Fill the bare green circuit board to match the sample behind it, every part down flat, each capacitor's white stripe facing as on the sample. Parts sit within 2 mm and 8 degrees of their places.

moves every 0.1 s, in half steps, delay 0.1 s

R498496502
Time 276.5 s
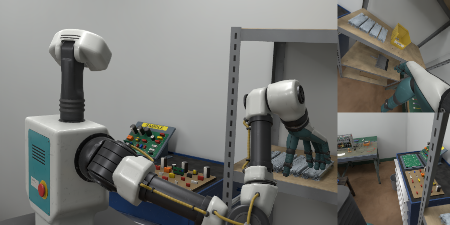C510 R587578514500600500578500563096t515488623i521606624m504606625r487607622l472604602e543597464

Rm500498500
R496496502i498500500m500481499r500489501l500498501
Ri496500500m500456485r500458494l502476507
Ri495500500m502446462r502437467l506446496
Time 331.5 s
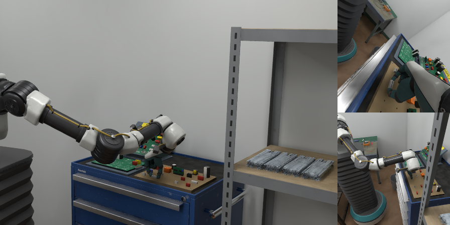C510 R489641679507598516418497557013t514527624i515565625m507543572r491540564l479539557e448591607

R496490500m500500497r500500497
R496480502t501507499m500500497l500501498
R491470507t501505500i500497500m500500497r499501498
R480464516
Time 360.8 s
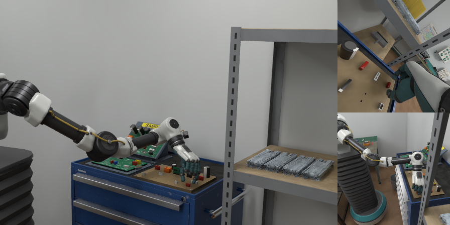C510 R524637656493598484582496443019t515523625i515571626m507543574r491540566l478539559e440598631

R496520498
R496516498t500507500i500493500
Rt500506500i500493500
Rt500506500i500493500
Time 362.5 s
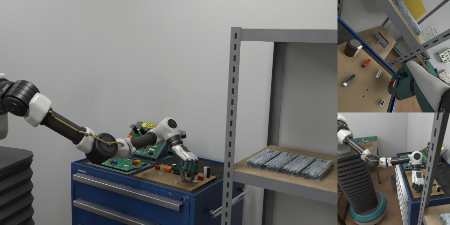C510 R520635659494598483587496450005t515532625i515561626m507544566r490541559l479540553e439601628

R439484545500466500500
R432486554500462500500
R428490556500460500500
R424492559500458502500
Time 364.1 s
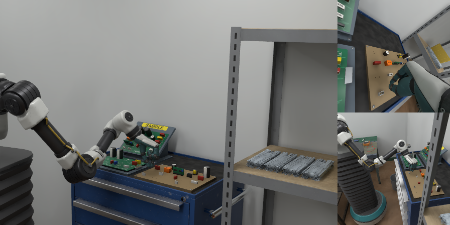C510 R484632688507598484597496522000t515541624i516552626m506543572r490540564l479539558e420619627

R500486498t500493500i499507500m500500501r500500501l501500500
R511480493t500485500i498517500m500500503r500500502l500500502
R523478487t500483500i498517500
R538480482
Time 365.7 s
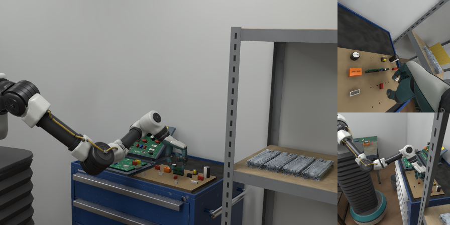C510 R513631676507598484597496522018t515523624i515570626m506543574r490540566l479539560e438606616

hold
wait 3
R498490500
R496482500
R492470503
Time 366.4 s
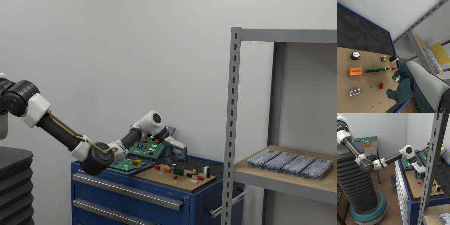C510 R513630676507598484597496522018t515523624i515570626m506543574r490540566l479539560e438605616

R485462508
R470458518
R453464529
R438476541
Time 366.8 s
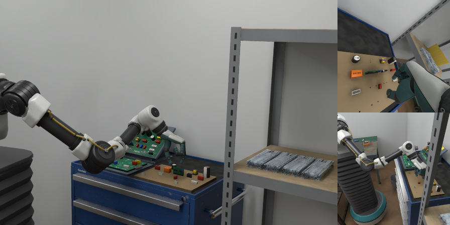C510 R509623679508598484597496522018t515523624i515570626m506543574r490540566l479539560e437605620

R431490546
R438500541
R451506532
R468510520
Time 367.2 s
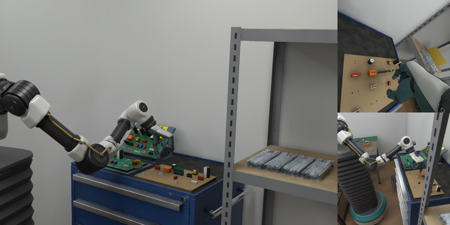C510 R496622688508598484597496522018t515523624i515570626m506543574r490540566l479539560e429611629

R483510510
R492506503
hold
hold
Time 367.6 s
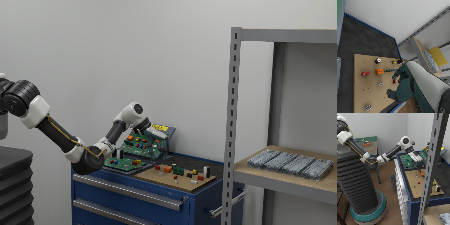C510 R494624690507598484597496522018t515523624i515570626m506543574r490540566l479539560e427612631

hold
B500498500
B499493500
B497486499
B495478499
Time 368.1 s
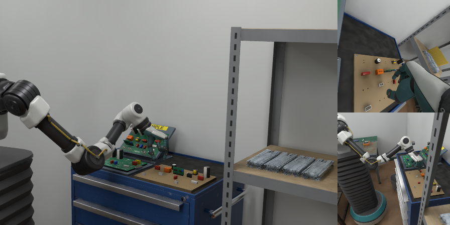C510 R495624689508598484597496522018t515523624i515570626m506543574r490540566l479539560e430612629

B494471499
B493465499
B492461498
B492458498
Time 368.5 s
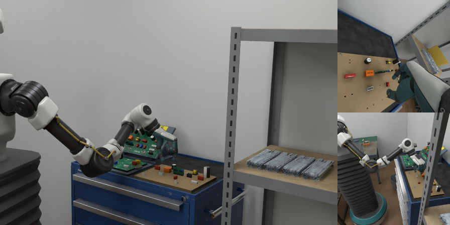C510 R509624680507598484598496521018t515523624i515570626m506543574r490540566l479539560e443612621

B492457499
B492458499
B492459498
B492462498
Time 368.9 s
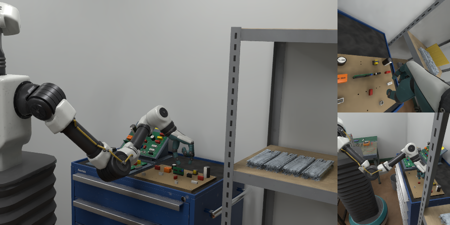C510 R524624671507598484598496521018t515523624i515570626m506543574r490540566l479539560e458612612

B493466499
B494472499
B496479499
B497486500
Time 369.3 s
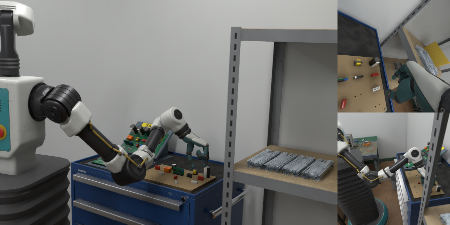C510 R537624662507598484598496521018t515523624i515570626m506543574r490540566l479539560e469612605

hold
hold
hold
hold
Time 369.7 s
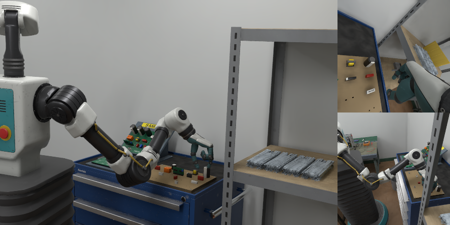C510 R537624662507598484598496521018t515523624i515570626m506543574r490540566l479539560e470612604

hold
hold
hold
hold
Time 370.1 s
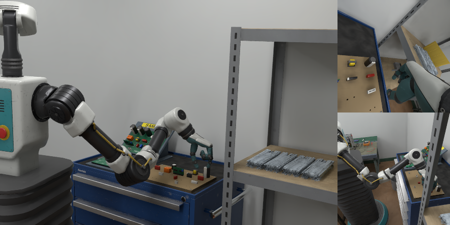C510 R538624662507598484598496521018t515523624i515570626m506543574r490540566l479539560e471612604

hold
R494492501500496500500t500503500i500496500
R494490501498492500500
R492488501496488498500t500507499i501493499m500500497r500500498l500500498
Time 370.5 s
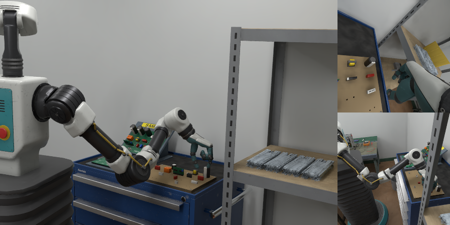C510 R538624662507598484597496523016t515525624i515568626m506543574r490540566l479539560e471612603

R489488505494482499500t500501500i500497499m500501500r500500501l501500500
R485490508492474497500t500505499i500494498m500500499r500500499l500500499
R481492510490466497500t500499500i499500500m500500502r500500501l500500501
R477494511487460495500t500504499i500496499m500500499r500500499l500500499
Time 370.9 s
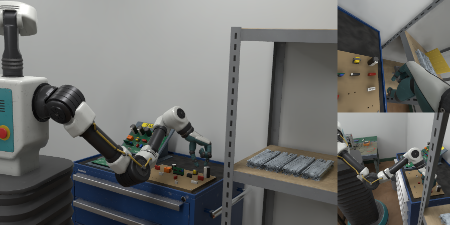C510 R536622663512597480593497537009t515529624i515562624m506544573r490540565l479539559e470613603

R475492511487456493500m500500497r500500497l501500497
R473494511487452493500
R471494511487450491500t500498501i500503501m500500502r500500502l500500502
R471496511489450489500t500496502i499506502r500500502l500500503
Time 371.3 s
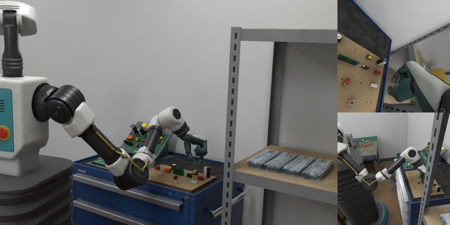C510 R532621666523594476576498565005t515532623i516560624m506544570r490540563l479539556e469615599

R471496511489450489500t500497501r500500502l500500502
R473496509491450489500m500500501r500500501l500500501
R473496511490450487500m500500501
R471498509492452487500
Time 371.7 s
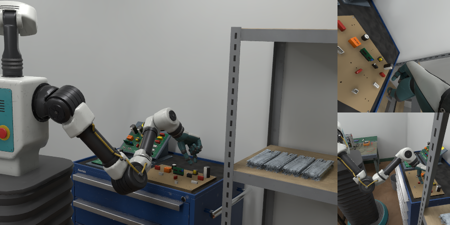C510 R526621669541589481543499590011t515529624i515566626m506543574r490540566l479539560e469617593

R471498509494452487500
R473500507496450486500
R473500507496450484500
R473502507498450484500
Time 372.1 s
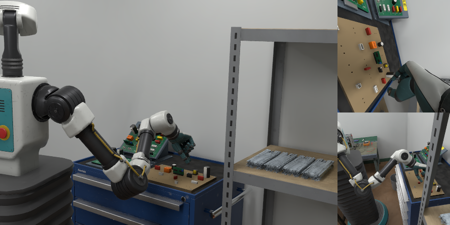C510 R521621671555583495508500600011t515529624i515566626m506543574r490540566l479539560e471616583

R473502507498450484500
R475504507500450486500
R475508507502450486500
R477512507504452485500
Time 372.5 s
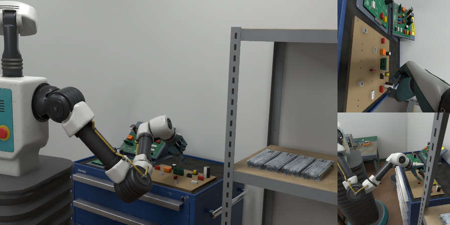C510 R517622673562577514477502597011t515529624i515566626m506543574r490540566l479539560e476611571

R477514507504452485500
R479518506506452485500
R481524506507454487500
R483532506507458489500
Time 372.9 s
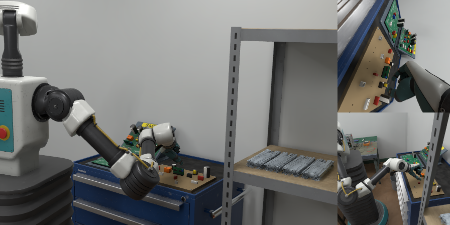C510 R513626675561569538445503583011t515529624i515566626m506543574r490540566l479539560e481603561

R485538506505466491500
R489538505504476496500
R492536503504486498500
R496528502502492498500
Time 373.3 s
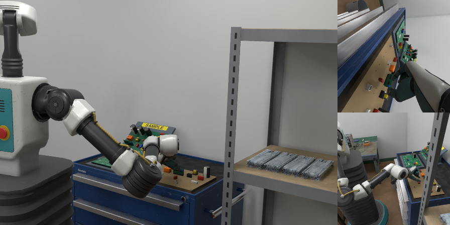C510 R510634677555565553428503570011t515529624i515566626m506543574r490540566l479539560e480603559

R496518500
R498506500
R498502500
hold
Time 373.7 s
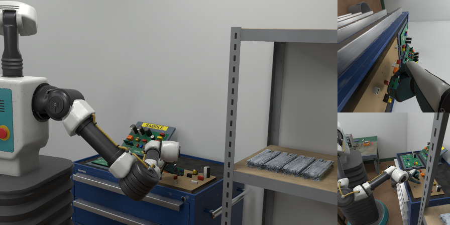C510 R510638676554564555427503568011t515529624i515566626m506543574r490540566l479539560e479605559

hold
hold
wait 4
R498500502
hold
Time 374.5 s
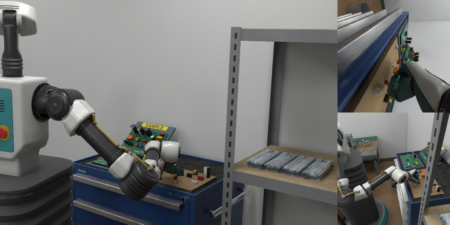C510 R510638677554564555427503568011t515529624i515566626m506543574r490540566l479539560e479605560

R498498502
hold
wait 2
R498502500500502500500
R498508500502502500500
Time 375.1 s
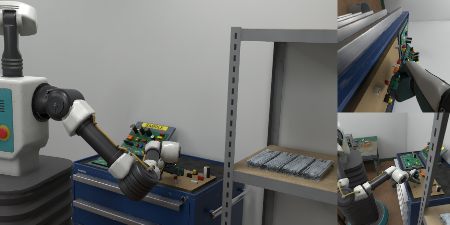C510 R510638677554564554427503568011t515529624i515566626m506543574r490540566l479539560e479606560

R498512500502502500500
R498510500
R498508500
R498506502
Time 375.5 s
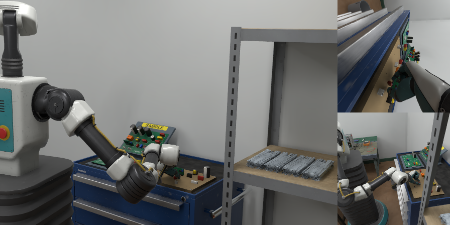C510 R510641677554564555428503569011t515529624i515566626m506543574r490540566l479539560e477608560

hold
hold
hold
Rt500504500i501494500
hold
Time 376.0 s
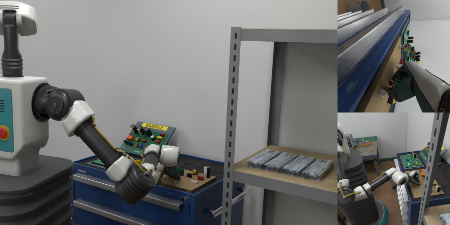C510 R510641677555564555428503569010t515529624i515565626m506543574r490540566l479539560e476608560

Rt500504500i501494500
Rt500504500i501494500
Ri500494500
Rt499504500i500493499
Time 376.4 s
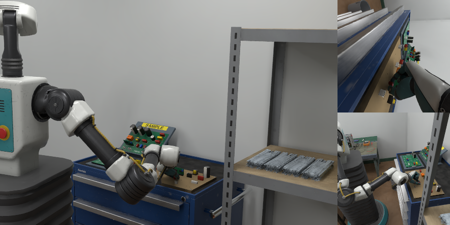C510 R510641677554564555428503569001t515535624i516557626m506543574r490540566l479539560e476608560

Rt500504500i501493499
R498498500t500502500i501496499
Rt501506498i501493497m500500497r500501498l500500498
Rr500500497l501500497
